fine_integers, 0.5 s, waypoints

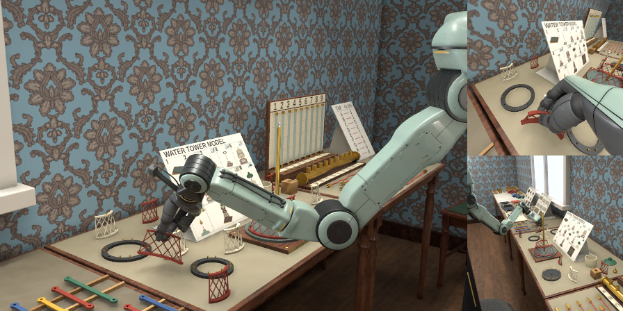R 754 -186 864, 50 -10 -86, -34 -93 -9, 0, tips 19 49 147, 30 63 149, 8 63 149, -14 51 68. Base. Camera 728 1037 1348, -13 -97 -22, -99 13 1
75368,-18606,86372,29706,-5658,8210,0,1889,4853,14745,3025,6344,14940,819,6318,14912,-1359,5072,6762,0,0,0

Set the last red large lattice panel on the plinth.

70678,-23571,92602,30621,-1800,7537,0,2153,6150,14298,2857,5558,14636,755,5737,14595,-1358,5138,6709,-40,0,-1
